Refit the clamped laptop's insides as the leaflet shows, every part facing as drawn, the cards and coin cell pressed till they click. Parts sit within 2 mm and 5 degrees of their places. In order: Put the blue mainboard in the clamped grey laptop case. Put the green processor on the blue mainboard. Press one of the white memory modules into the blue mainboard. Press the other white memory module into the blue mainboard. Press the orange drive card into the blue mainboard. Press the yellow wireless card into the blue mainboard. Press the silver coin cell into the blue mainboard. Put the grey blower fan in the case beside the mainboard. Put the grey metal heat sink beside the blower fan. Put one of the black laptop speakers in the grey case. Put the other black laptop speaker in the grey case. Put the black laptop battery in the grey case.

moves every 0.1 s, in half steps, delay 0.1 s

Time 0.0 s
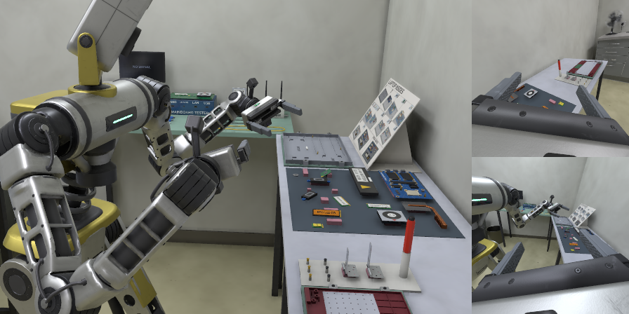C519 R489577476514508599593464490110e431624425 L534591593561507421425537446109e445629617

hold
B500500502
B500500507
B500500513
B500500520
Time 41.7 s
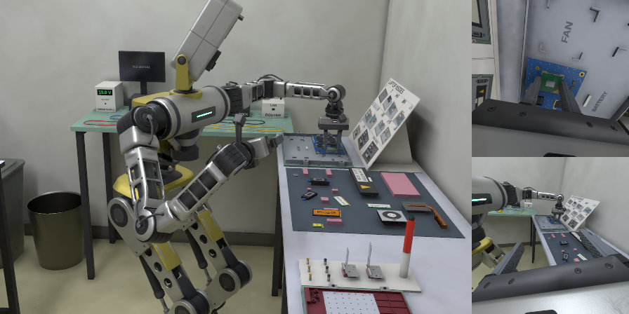C519 R516602577538508592587464467110e447648542 L592649714501600500400501505036e528597748

L500506500
L500506500
L500504500
hold
hold
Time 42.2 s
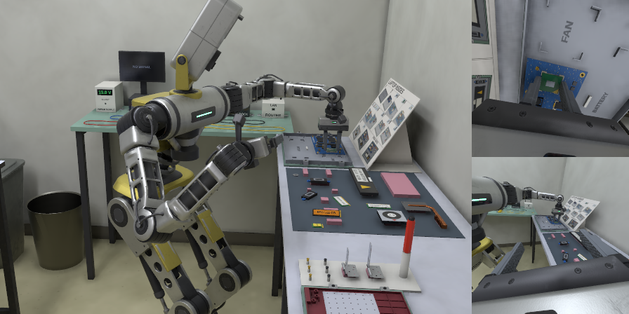C519 R516602577538508592587464467110e447648542 L592650714501600500400501505036e528597748

L500502500
L500500500502500501510
hold
hold
hold
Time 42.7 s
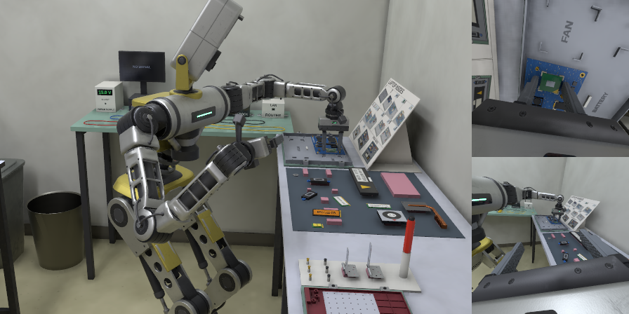C519 R516602577538508592587464467110e447648542 L592650714500600501400500505046e528597748

L500496500
L501480498
L501464491497498501500e506506494
L505464460493486500500
L510474430490474501478
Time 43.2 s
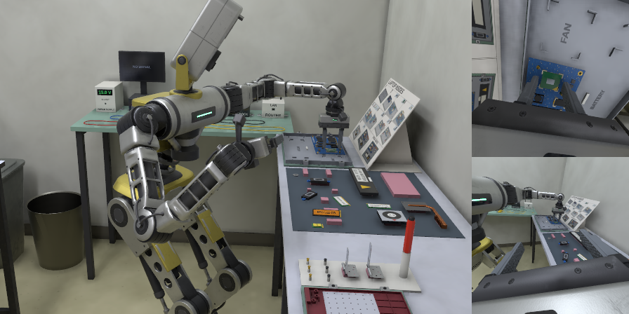C519 R516602577538508592587464467110e447649542 L592646714500600500400500504046e528597747

L512486412490468501500
L512496405489466498500
L513500403488466497500
L513498403488466497500
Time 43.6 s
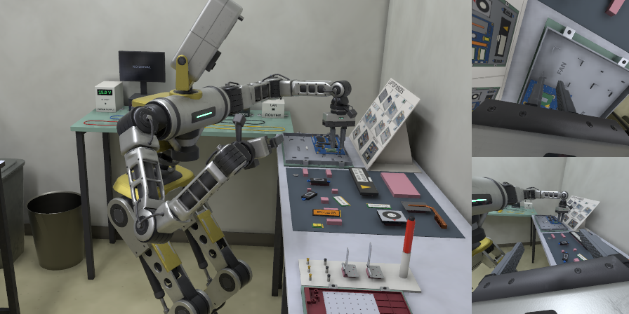C519 R516602577538508592587464467110e447649541 L594643699501600494401500486024e536596743

L513498403486466496500
L513500403486466496500
L512500405487466494500
L513498403488464492500e535488461
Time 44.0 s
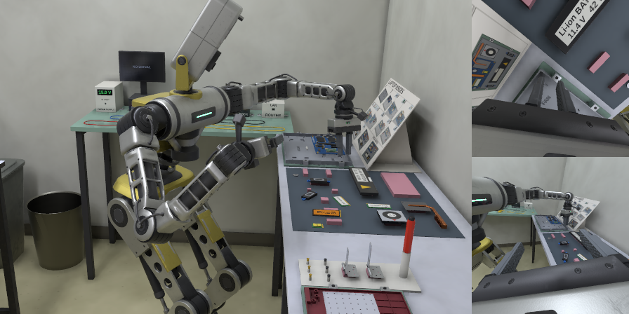C519 R516602577538508592587464467110e447649541 L597642675507599485409500458024e544594736

L513498403488464492500e538482456
L513498403490466493500e541488452
L512500405491466492500e539492447
L512500405489464491500
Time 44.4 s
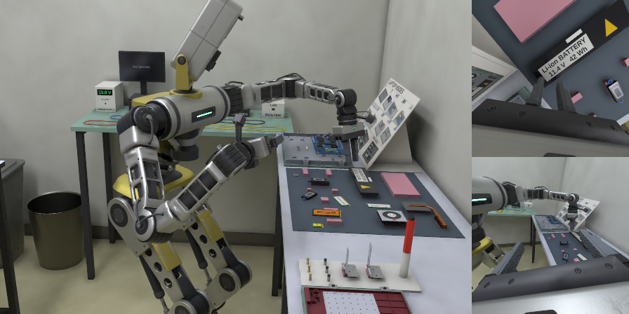C519 R516602577538508592587464467110e447648542 L599642655517597480423500437024e552591727

L513496403489464491500
L513498403492466490500
L513500403493466488500
L512498405493466488500
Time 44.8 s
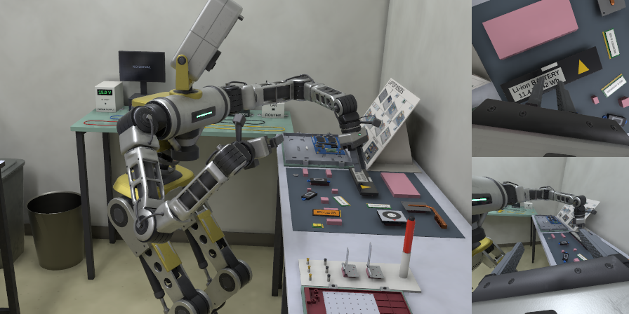C519 R516602577538508592587464467110e447648542 L602642634528594480442500419024e561590712

L512498405493464488500
L512498405493464488500e519488400
L512500408495466490500
L511498414495470490500
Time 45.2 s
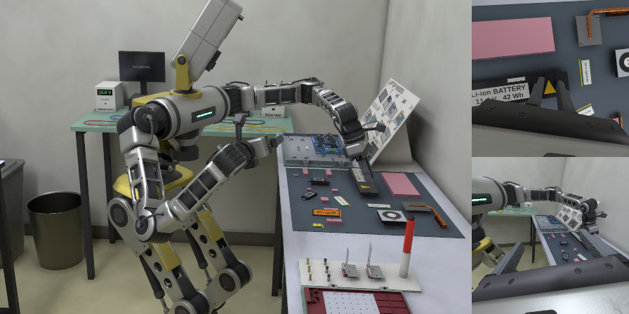C519 R516602577538508592587464467110e447648542 L604642613541590485465500406024e566588692

L509500424497474491500
L508500436499476490500
L508506448498480492500
L506510458499486494500
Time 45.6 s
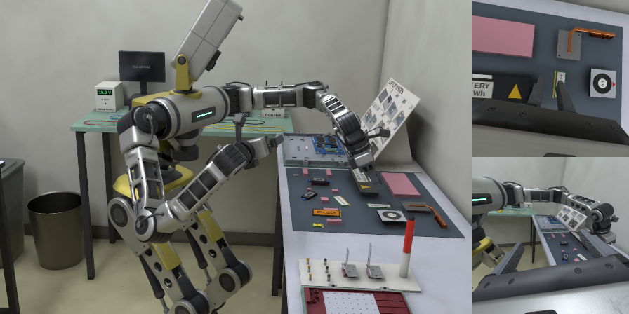C519 R516602577538508592587464467110e447648542 L607642596549587493485500401024e566588671

L503514473499492497500
L502516487499496497500
L502512497
hold
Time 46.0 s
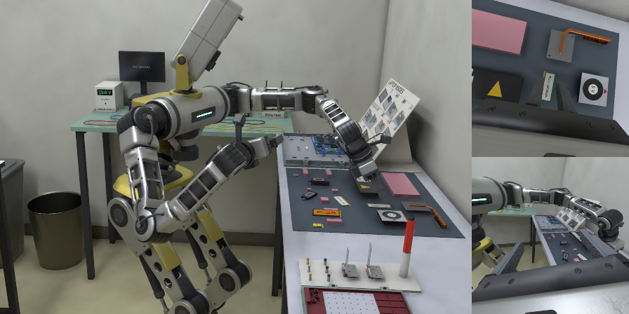C519 R516602577538508592587464467110e447648542 L607645590552585496492500400024e565590663

hold
L500514500
L500526500
L499528502
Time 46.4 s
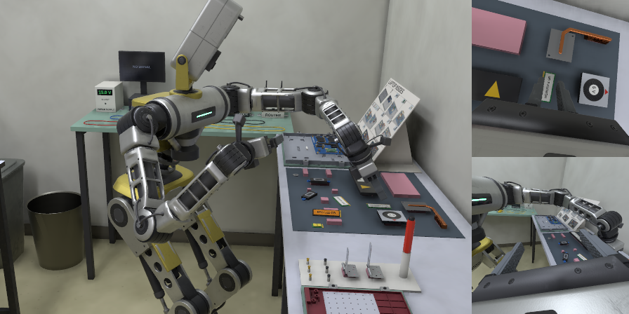C519 R516602577538508592587464467110e447648542 L608646590553585496492500400024e565591663

L499520502
L500514500
L500510500
L500508500
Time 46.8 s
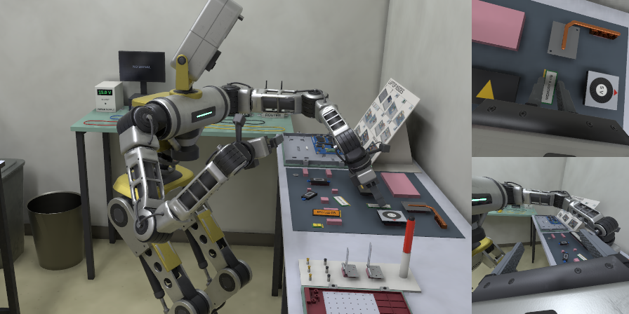C519 R516602577538508592587464467110e447648542 L607651590553585496492500400024e565593662

hold
L500502500
L500500500502500501492
hold
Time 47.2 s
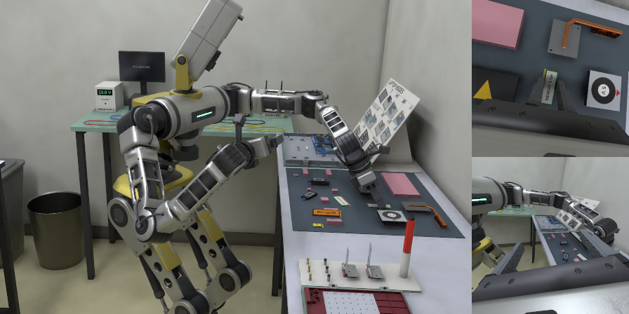C519 R516602577538508592587464467110e447648542 L607652590553585496492500400024e565593662

hold
L500500500
L500500500500500500496
L500496500
L500492500
L500482500
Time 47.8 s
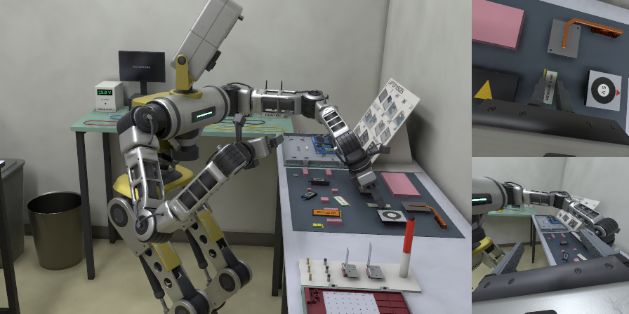C519 R516602577538508592587464467110e447648542 L607651590552585496492501400019e565593662

L500474500
L500470500
L500472500
L500484500
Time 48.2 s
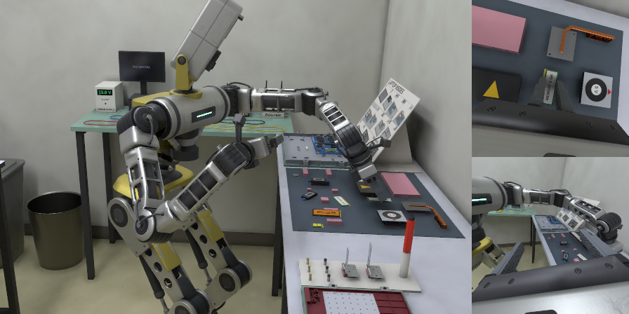C519 R516602577538508592587464467110e447648542 L607646590552585496492501400019e565591662

hold
hold
L498490518500506500500
L494484542500512500500
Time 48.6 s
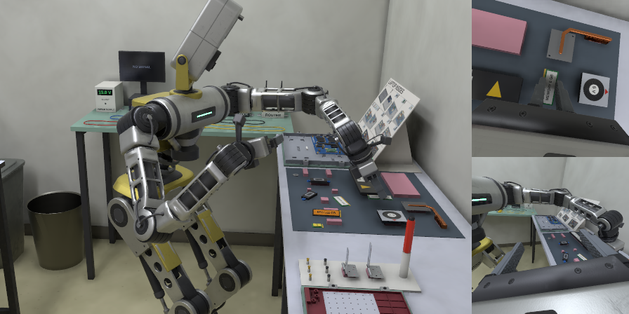C519 R516602577538508592587464467110e447648542 L607645590552585496492501400019e565590663

L492486571497518501500
L488496592499526502500
L487500604500530500500
L487500608500530500500e485498633
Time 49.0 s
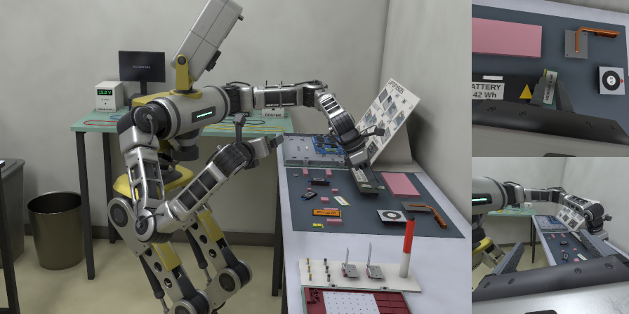C519 R516602577538508592587464467110e447648542 L605642607551585487476500403019e567589681

L486502610502530501500e473502630
L484502609502530501500e460508627
L485500607500530500500e447512625
L487500608500530500500
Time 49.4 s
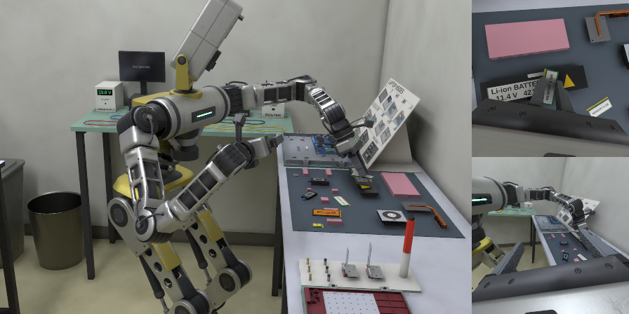C519 R516601577538508592587464467110e447648542 L603642627548585478457500410019e562589710

L486500610502530501500
L486500610502530501500
L486500610500530500500
L488500609500532500500
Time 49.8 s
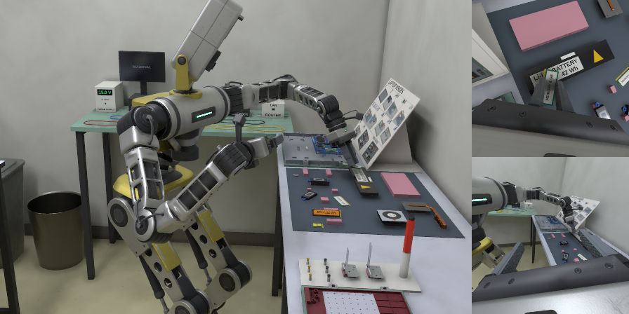C519 R516602577538508592587464467110e447649542 L599642654540585466436500423019e546593734

L486500610502532501500
L486500610503532499500
L486500610501532498500e423524538
L486500610500532500500
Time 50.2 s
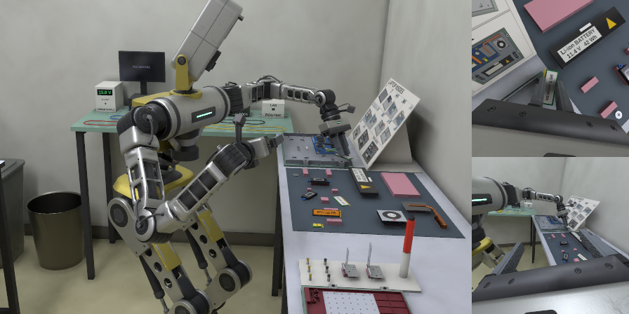C519 R516602577538508592587464467110e447649542 L596642677532585458420500440019e527598748

L486500610502532501500
L486500610503532499500
L486500610501532498500e468516508
L485500612500532500500e481514504
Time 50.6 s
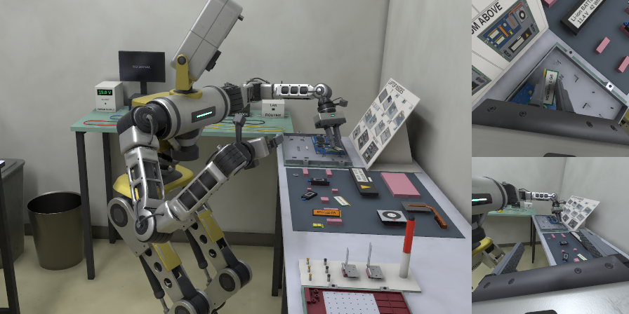C519 R516602577538508592587464467110e447648542 L593642698523585452410500457019e515602753

L485502612502532501500e494506501
L486500610503532499500e503500499
L487500608503530499500e514496497
L487500604503530499500
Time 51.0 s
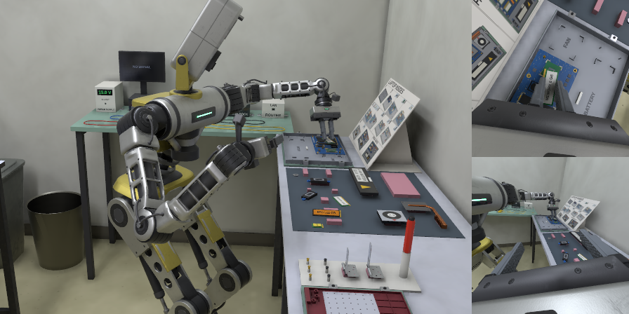C519 R516602577538508592587464467110e447649542 L590642722511585448402500479019e512604753

L489502591502528501500
L492504578502524501500
L493510562503518499500
L497518546503514499500
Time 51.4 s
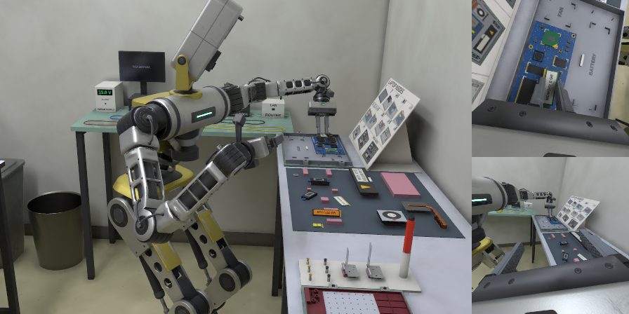C519 R516602577538508592587464467110e447649542 L587642744500585447400500500019e518601752

L497522527
L500520512
L501514503
hold
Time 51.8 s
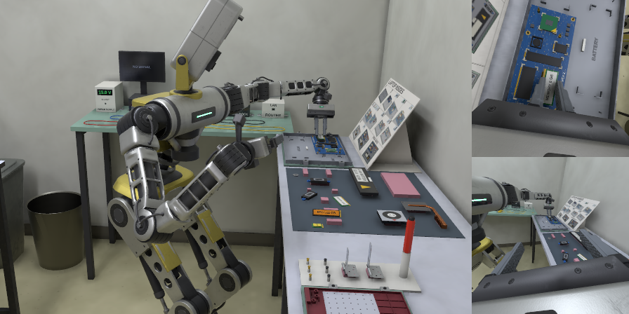C519 R516602577538508592587464467110e447649542 L587646749498585447400500505019e521600751

L500502500
hold
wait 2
L501504498498502499500
L501508498
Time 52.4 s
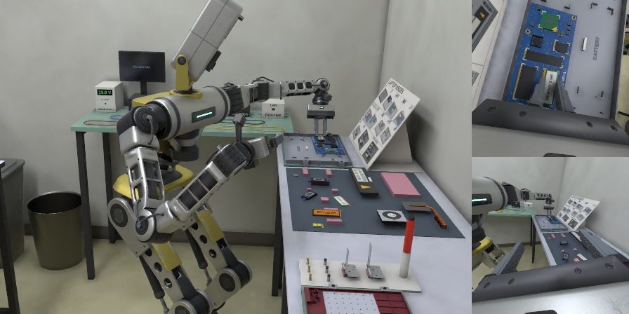C519 R516602577538508592587464467110e447649542 L587647749498585447400501505019e521600751

L500510500
L500508500
L500512500
L501520498
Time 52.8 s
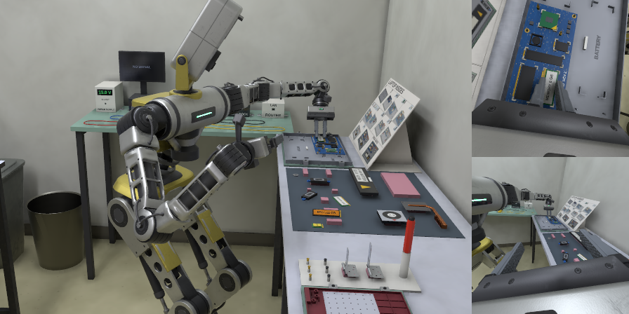C519 R516602577538508592587464467110e447649542 L587648749498585447400501506019e521600750

L499528497
L501538496
L499544494
L500550493
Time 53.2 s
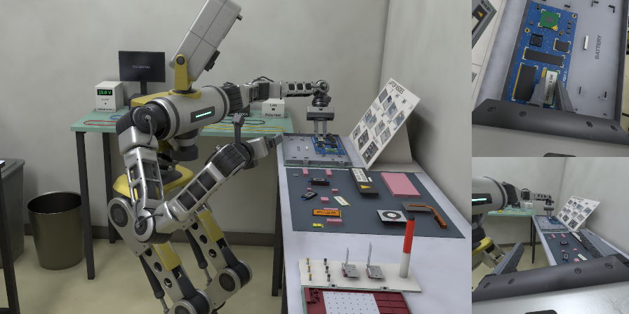C519 R515602577538508592587464467110e447648542 L587648749499584446400502506019e522600750

L500552493
L505508503499500502500
hold
R503498502
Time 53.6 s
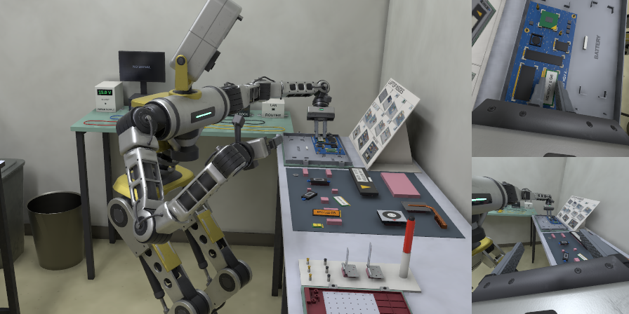C519 R516602577538508592587464467110e447649542 L587648749497584445400500506019e523600750

hold
hold
R503500502 L504508501
L504506501
hold
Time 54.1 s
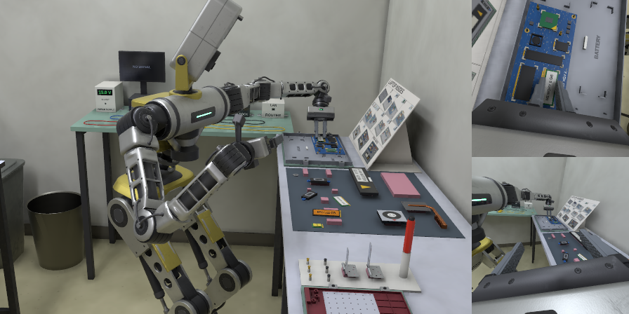C519 R516602577538508592587464467110e447649542 L587648749497584445400501506019e523600750

L502502501
hold
L500502500
L500500500
L500500500501500498517
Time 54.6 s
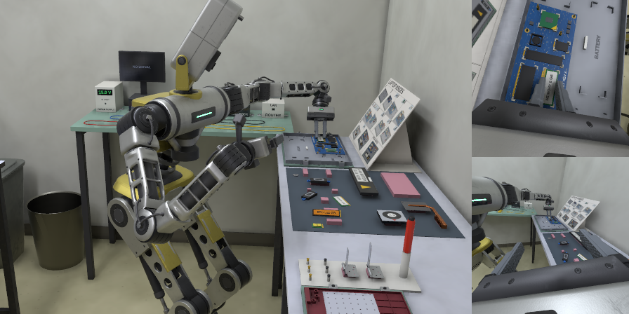C519 R516602577538508592587464467110e447649542 L587648749498584446400501506019e522600750

hold
hold
hold
L501496498
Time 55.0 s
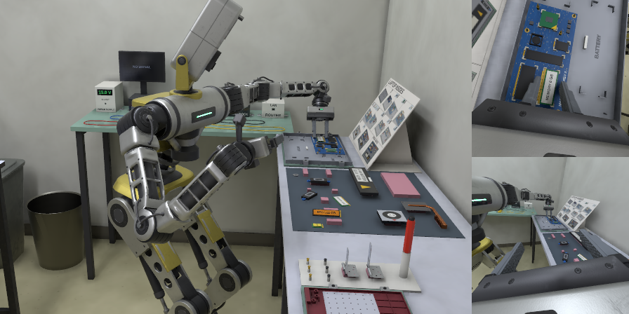C519 R516602577538508592587464467110e447649542 L587648749498584446400502506036e521600751

L500480493500498500500
R498502499 L500468481500494500530
L498474451497482501500
L496486421494470501500
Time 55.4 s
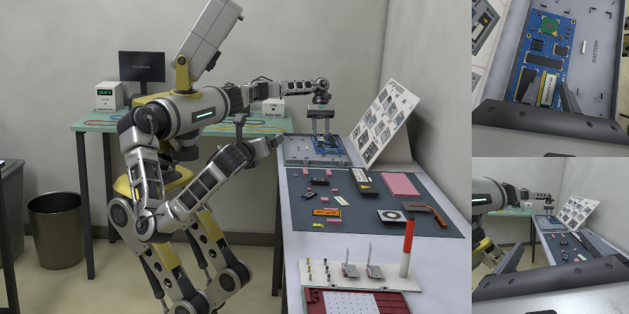C519 R516602577538508592587464467110e447649542 L587645747500584446400502504052e520600751

L494494403493466500500e433522516
L495496397492464497500e437522512
L497498395492464497500e447514508
L494500396494464498500e456512505
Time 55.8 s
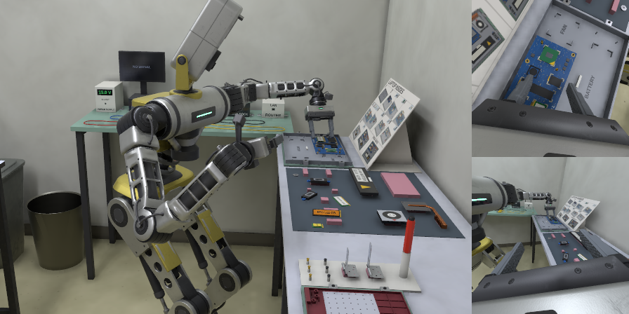C519 R516602577538508592587464467110e447649542 L586643728513582444402502480066e507603755

L494500396494462498500
L495500397492462497500
L495500397492464497500
L497500398494464498500e503490502
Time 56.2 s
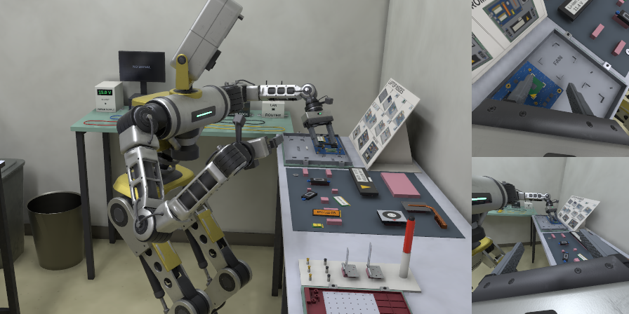C519 R516602577538508592587464467110e447648542 L585643706529579447411502454066e500604755

L495500397495464497500e519486500
L497500398493464496500e539486495
L504498398493464496500
L518498399493462496500
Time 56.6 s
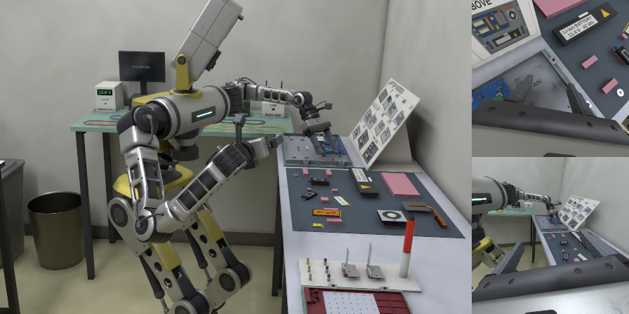C519 R516602577538508592587464467110e447648542 L584643684545577454426502433066e504601755

L528498401493464496500
L534496403495466497500
L526496402496466495500
L511498399496468495500
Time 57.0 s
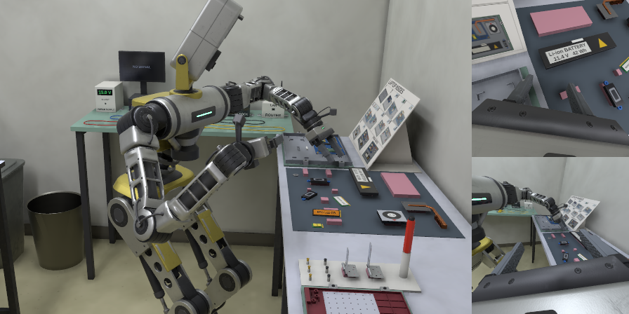C519 R516602577538508592587464467110e447648542 L589642662557574464446501416066e528597748

L491500401496468495500
L475500403496466495500
L462498408496466495500e597478355
L457498415498464496500
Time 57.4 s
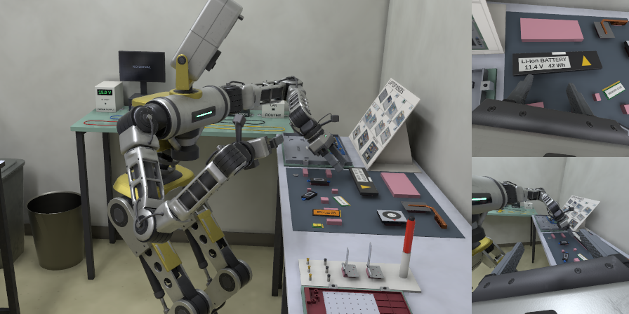C519 R516602577538508592587464467110e447648542 L588642641567571478467501405066e554593725

L468500413499464494500
L481502404499464494500
L490500405499466494500e518498344
L492500409499468494500e498482353
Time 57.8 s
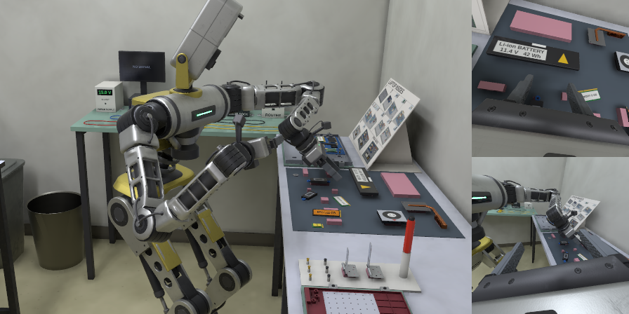C519 R516602577538508592587464467110e446648542 L581642622574568496494501400066e567592690

L495500420501472496500e485466373
L495500430499478497500e476464394
R500498500 L495504445499482497500e475474417
L497512457499486497500
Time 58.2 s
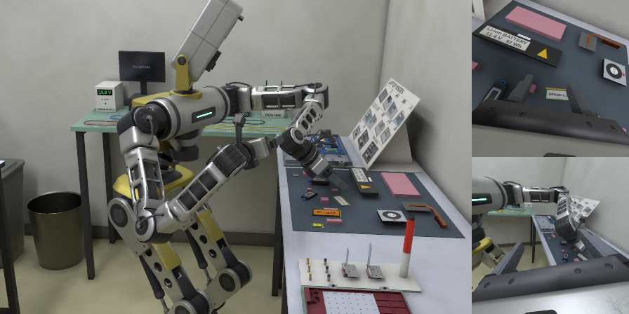C519 R516602577538508592587464467110e447649542 L580642605575565512515501401066e564586663

L500516471498492499500
L500516486500496500500
L499510494
L500504500500500500500
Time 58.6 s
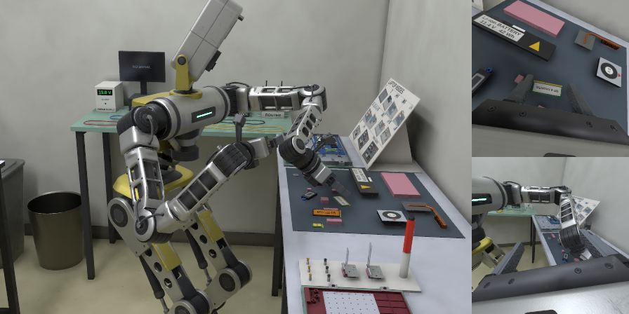C519 R516602577538508592587464467110e447649542 L580645598575564518523500403066e561587653

L500502500
hold
L500502500
L499510502499500502500
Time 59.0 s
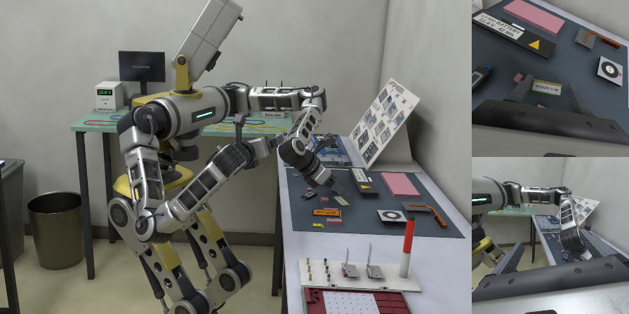C519 R516602577538508592587464467110e447649542 L579646598575564518523500403066e561588653

L496520502499500504500
L497522501
L500518500
L500514500
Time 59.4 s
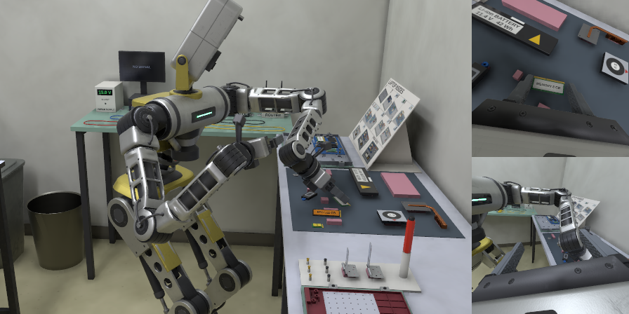C519 R516602577538508592587464467110e447649542 L579649598573566518523501403066e561589653

L500512500
L500508500
L500504500
hold
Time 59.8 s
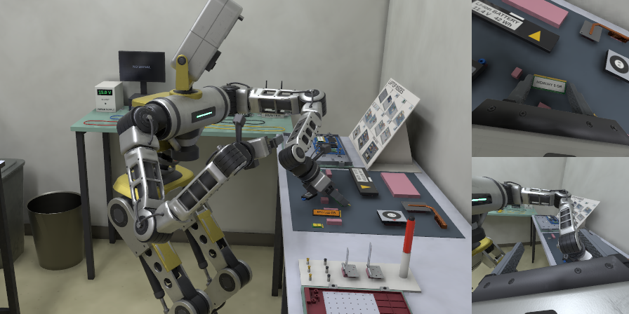C519 R516602577538508592587464467110e447649542 L579651598573566518523501403066e561591653

L500502500500500500493
hold
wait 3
L500498500500500500496
L500494500
